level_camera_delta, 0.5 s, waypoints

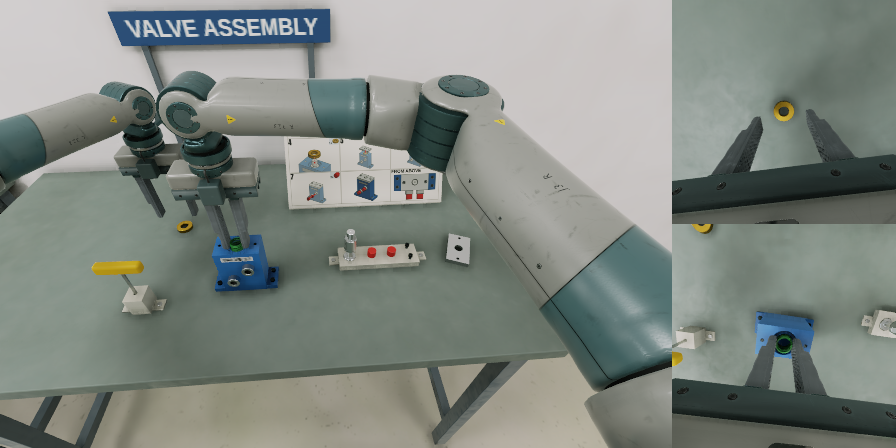R -189 431 409, 0 100 0, 100 0 8, 24. L -382 498 571, 0 100 0, 100 0 8, 68. Camera 559, 0 69 72, 100 0 0

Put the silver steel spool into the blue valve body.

R500500500500500500512 L500500500
